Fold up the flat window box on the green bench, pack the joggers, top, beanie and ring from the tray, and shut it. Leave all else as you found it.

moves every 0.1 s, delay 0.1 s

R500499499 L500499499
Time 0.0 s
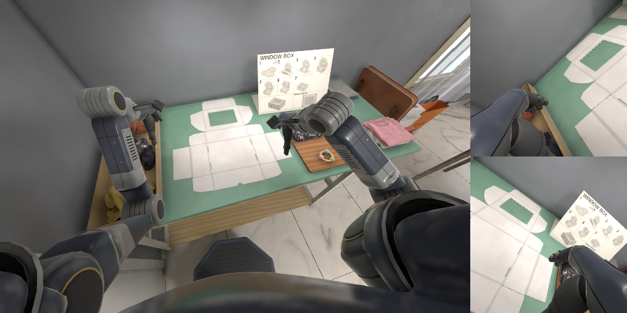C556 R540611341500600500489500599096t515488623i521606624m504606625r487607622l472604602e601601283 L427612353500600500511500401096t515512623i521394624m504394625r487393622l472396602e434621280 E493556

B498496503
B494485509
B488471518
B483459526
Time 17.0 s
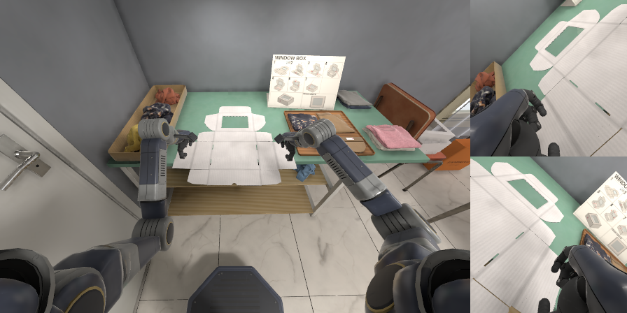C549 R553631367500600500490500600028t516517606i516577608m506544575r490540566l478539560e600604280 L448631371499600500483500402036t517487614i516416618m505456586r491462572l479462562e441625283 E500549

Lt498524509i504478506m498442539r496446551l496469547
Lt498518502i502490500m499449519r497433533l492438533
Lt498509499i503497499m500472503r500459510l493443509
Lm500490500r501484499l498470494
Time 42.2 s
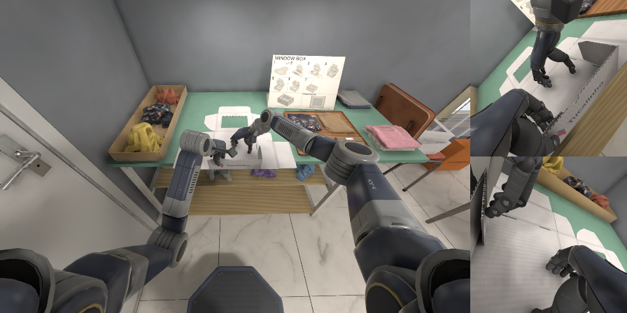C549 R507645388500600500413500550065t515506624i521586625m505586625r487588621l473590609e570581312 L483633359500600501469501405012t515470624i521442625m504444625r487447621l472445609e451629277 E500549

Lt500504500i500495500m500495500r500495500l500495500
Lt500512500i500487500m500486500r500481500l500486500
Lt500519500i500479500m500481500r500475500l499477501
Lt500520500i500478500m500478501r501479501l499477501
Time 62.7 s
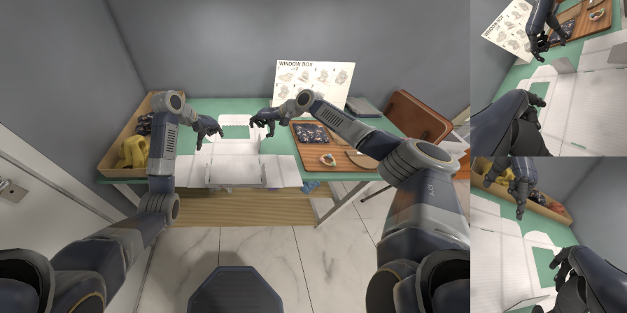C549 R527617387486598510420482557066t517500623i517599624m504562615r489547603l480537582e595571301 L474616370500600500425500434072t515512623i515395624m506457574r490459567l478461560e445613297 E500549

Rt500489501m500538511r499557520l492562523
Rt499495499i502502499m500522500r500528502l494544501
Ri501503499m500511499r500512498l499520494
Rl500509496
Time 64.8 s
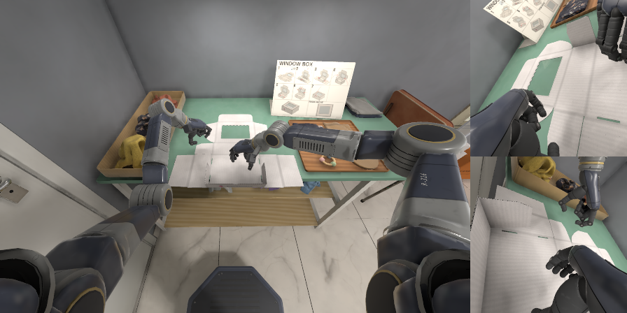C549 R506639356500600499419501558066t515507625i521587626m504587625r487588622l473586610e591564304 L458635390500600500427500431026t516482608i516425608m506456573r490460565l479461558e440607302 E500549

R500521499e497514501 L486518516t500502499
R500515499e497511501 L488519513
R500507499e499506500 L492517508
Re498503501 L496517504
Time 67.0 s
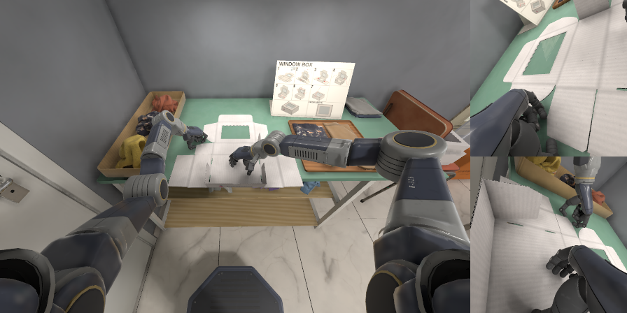C549 R505645357500600500419499558066t515506624i521588625m504586625r487588622l473587610e590567305 L452650398500600500429500430019t516477606i517430607m506456570r490460562l479461556e438602306 E500549

Rm499507501 Lm500500497r500500497l500500498
Rt500502500 Lt502497500m500500497l500499498
hold
Lm500499498r500499498l500499499
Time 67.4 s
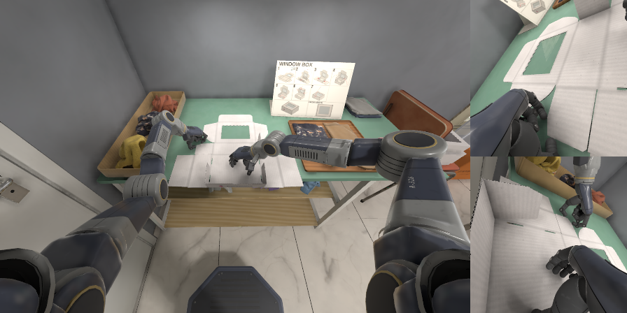C549 R505645357499600500419499558067t515506624i521588626m504587625r487588622l473587610e591567305 L452650398500600500429500430018t516476606i517430607m506456565r490459559l479459553e438602306 E500549

hold
L501501498500500501500
Rt501502501m500506502 L501500498500500503500r500498499
L502498498500500506500
Rt501503501i501499500 L502495498499500509500t501497499i501505499
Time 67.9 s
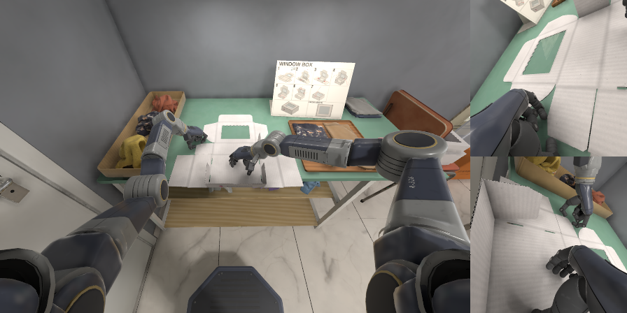C549 R505645357499600500419499558067t515506625i521587626m504587625r487588622l473587610e591567305 L452650398496600501429497430018t516476607i517431607m506455565r490457557l478459553e438603305 E500549

L503493497499500511500
Rt500501500m499504501 L504491497500500514500
Rt500505500i499498500m499500500 L506489498500500517500t501496499
Rt500509500i499496500m500498500 L507489498499500519500
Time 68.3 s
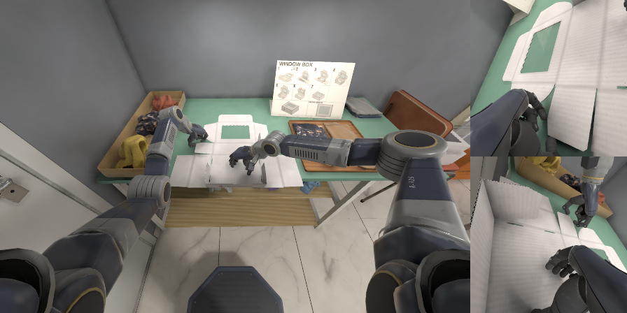C549 R505645357500600500419500558066t515506625i521586626m504587625r487588622l473587610e591567305 L452646398476597501431483429017t516475607i517432607m506455565r490457557l478459553e441603305 E500549

Rt501511500i499496500m500498500 L508489498499500519500
Rt501510500 L509489498499500519500
Rt501508500i500497500m500499500 L509489498500500519500
Rt500506500i500498500 L509490498500500518500
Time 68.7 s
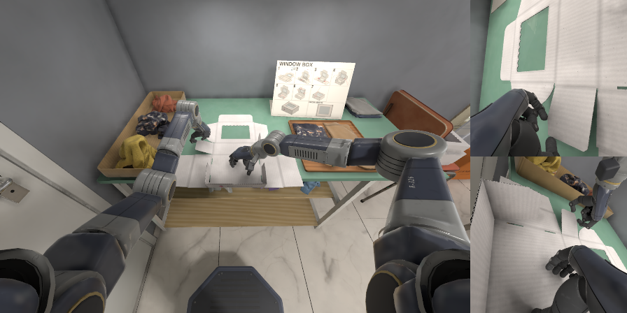C549 R505645357500600500419500558064t515507625i521586625m504586625r487588622l473587610e590567305 L454641398449586500439465429017t516475607i517432607m506455565r490457557l478459553e445600307 E500549

Rt500504500i500499500 L509492498499500516500
Rt500503500m500500501 L508494498499500513500
Rt500502500i500501500 L506496498500500509500
L504498498
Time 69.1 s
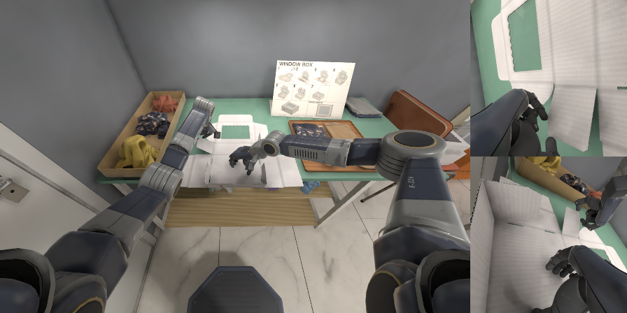C549 R505645357500600500419500558064t515507625i521586625m504586625r487588622l473588610e590567305 L455638398434575500447454429016t516475607i517432607m506455565r490457557l478459553e450597309 E500549

Rt500501500
hold
Rm500501500
Rt500501500
L501500497500501496500t501499499i500501499m500501502r499501502l501500501
L500500497499502492500t499504500i499495500m500501506r500502504l500500502
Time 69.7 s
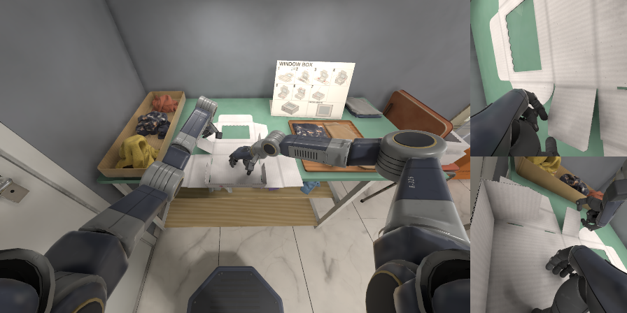C549 R505645357500600500419500558065t515507624i521586625m504587625r487588622l473588610e590567305 L456637398434575501447453429016t515475607i517432607m506455565r490457557l478459553e449597309 E500549

L498500496499503487500t500508501i499491500m500501508r500502507l501502506
L497500496499504484500t500508501i499491500m500500506
L495498497500505483500i499493500m500500504r500500505l500501504
L494498498500504482500i500498500r500500502
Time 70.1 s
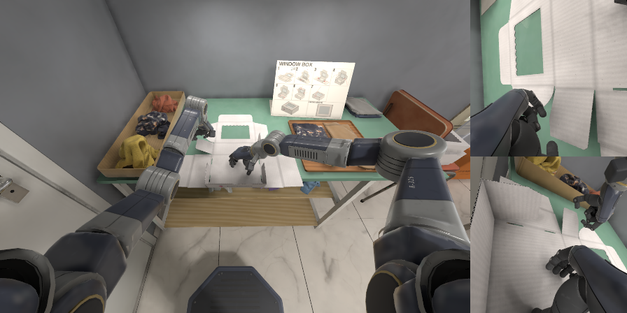C549 R505645357500600500419500558065t515507624i521586625m504587625r487588622l473588610e590567305 L455638397450587503435464433028t515483607i516423608m506457573r490460564l479461558e444601307 E500549

L494499498499504481500
L494499498499504481500i500501500
L494499498500504482500i500501500
L494500497500504482500
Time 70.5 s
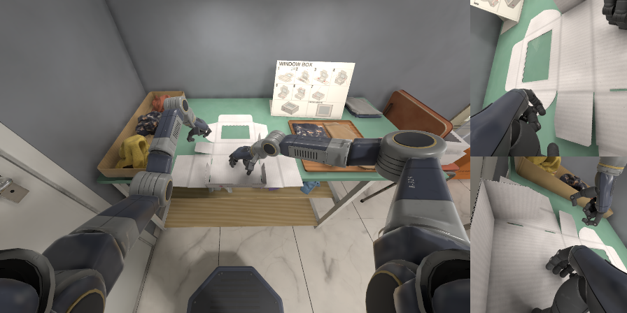C549 R505645357500600500419500558065t515507624i521586625m504587625r487588622l473588610e590567305 L454638396476597504424484438029t516484607i516422608m506457574r490460566l478461559e440602306 E500549

L494501497499504481500
L495501498500504482500
L495503498503503485500
L496508498505502487500
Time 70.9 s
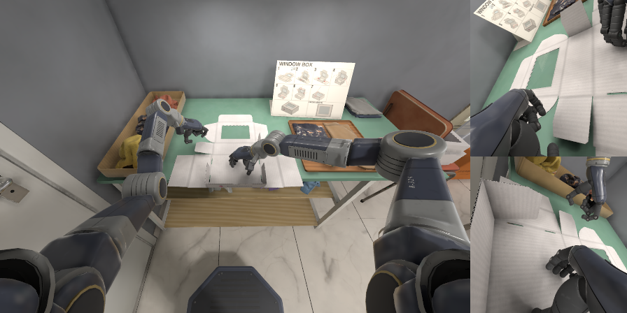C549 R505645357500600500419500558065t515507624i521586625m504587625r487588622l473588610e590567305 L453638395503600505418505443029t516484607i516422608m506457574r490460566l478461559e436602305 E500549

L496511498506501489500
L497511498506500490500
L498511498506500491500
L499512498506500492500
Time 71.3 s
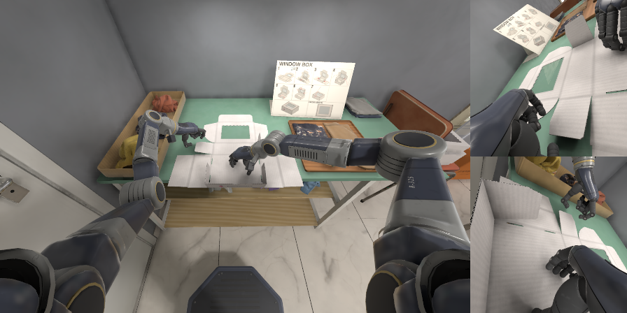C549 R505645357500600500419500558065t515507624i521586625m504587625r487588622l473588610e590567305 L452642395519597514420524445029t516484607i516422608m506457574r490460566l478461559e435607302 E500549

L503511498504500493500
L507509499503500495500
L513505499
L517500499501500499500
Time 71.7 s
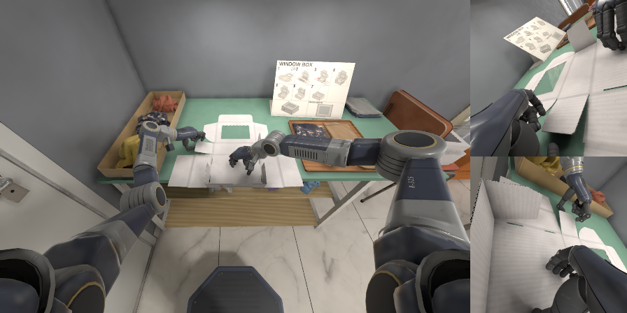C549 R505645357500600500419500558065t515507624i521586625m504587625r487588622l473588610e590567305 L454647395528594519423534447029t516484607i516422608m506457574r490460566l478461559e436610300 E500549

L516491499502500497500
L514484499504500494500
L514477499506500492500
L515473499506500491500
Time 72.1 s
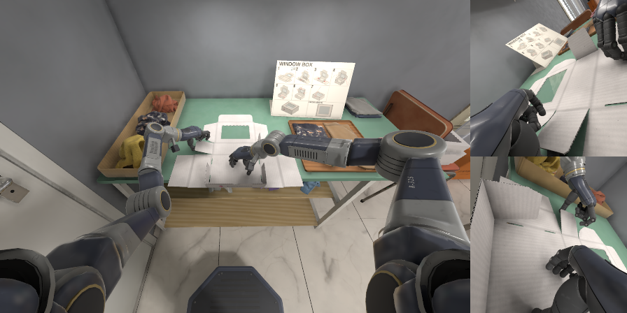C549 R505645357500600500419500558065t515507624i521586625m504587625r487588622l473588610e590567305 L461642395534591523425541448029t515484607i516422608m506457574r490460566l478461559e440612298 E500549

L519475498505500492500
L524478499504500494500t501500499
L528484499503500496500
L531489500
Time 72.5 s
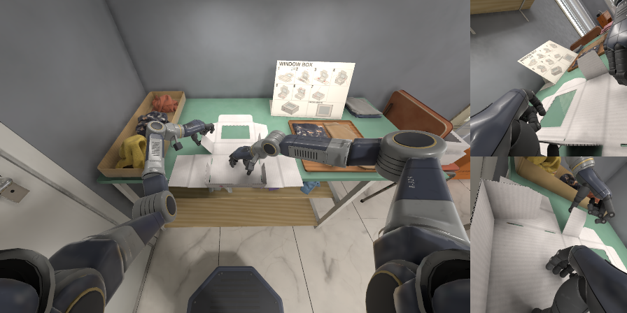C549 R505645357500600500419500558065t515507624i521586625m504587625r487588622l473588610e590567305 L470631395543585530430552452029t516484607i516422608m506457574r490460566l478461559e444615296 E500549

L533496500
L533502499
L530509499498500503500
L526514500496500505500
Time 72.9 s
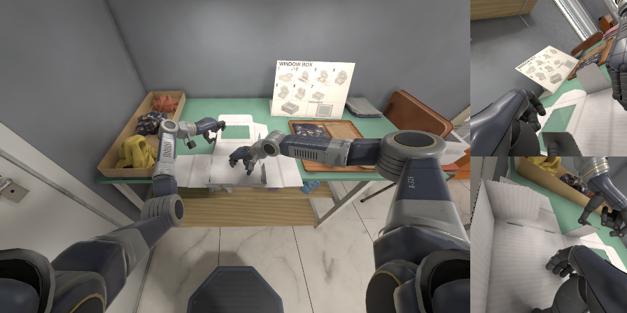C549 R505645357500600500419500558065t515507624i521586625m504587625r487588622l473588610e590567305 L484631395543585530430553452029t516483607i516422608m506457574r490460566l478461559e450616295 E500549

L521515501495500507500
L517516501494500509500t499500500
L513517501493500510500
L511518500493500510500
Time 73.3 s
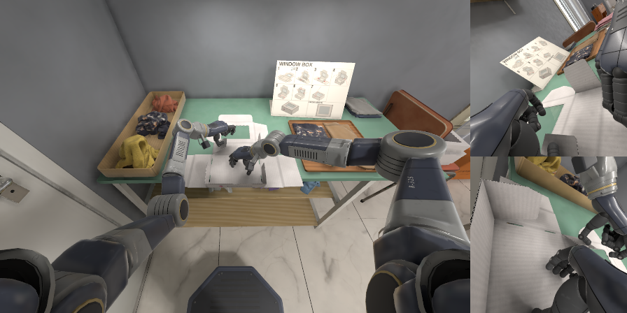C549 R505645357500600500419500558065t515507624i521586625m504587625r487588622l473588610e590567305 L492638395533592522424540448029t516483607i516422608m506457574r490460566l478461559e452613298 E500549

L509519500495500508500
L507518500496500507500t500501500
L504511499
L502504499
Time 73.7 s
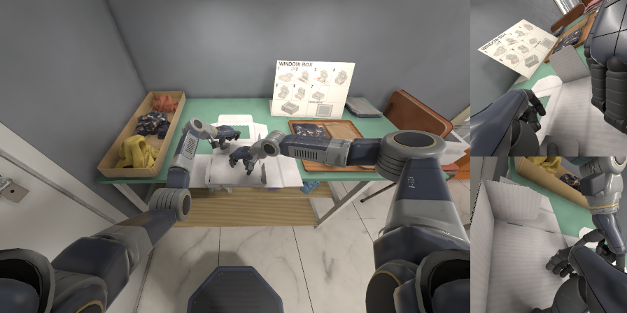C549 R505645357500600500419500558065t515507624i521586625m504587625r487588622l473588610e590567305 L495645395522596515420526445029t515484607i516422608m506457574r490460566l478461559e454610300 E500549

hold
Lt501501500
Lt502500500
L500503499
L497496498502500496500
L493487498505500492500
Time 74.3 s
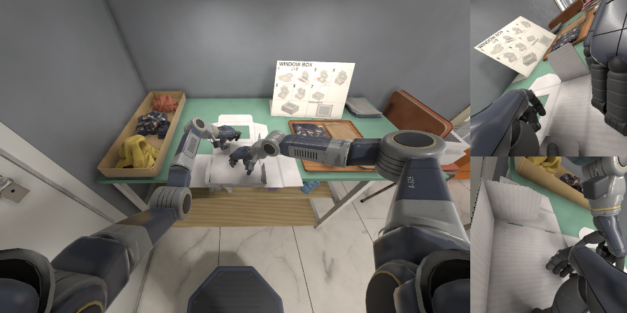C549 R505645357500600500419500558065t515507624i521586625m504587625r487588622l473588610e590567305 L496645395521596515420526446029t516483607i516422608m506457574r490460566l478461559e454611299 E500549

L486477499507500489500
L482473498508500488500t499500500
L476474498509500488500
L472478498508500489500
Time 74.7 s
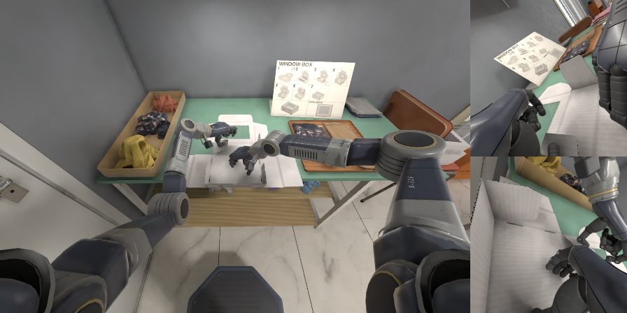C549 R505645357500600500419500558065t515507624i521586625m504587625r487588622l473588610e590567305 L490635395536590525426544449029t516483607i516422608m506457574r490460566l478461559e451615296 E500549

L471485500505501495500
L474492500502503501500
L483496500502504504500
L493500500502505506500
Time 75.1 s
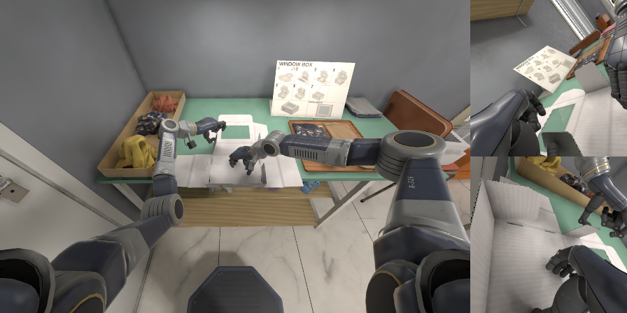C549 R505645357500600500419500558065t515507624i521586625m504587625r487588622l473588610e590567305 L478629395542586530427551455029t516483607i516422608m506457574r490460566l478461559e446614297 E500549

L498501500503505508500
L497501500503505508500
L497501500503505507500
L497501500503505507500
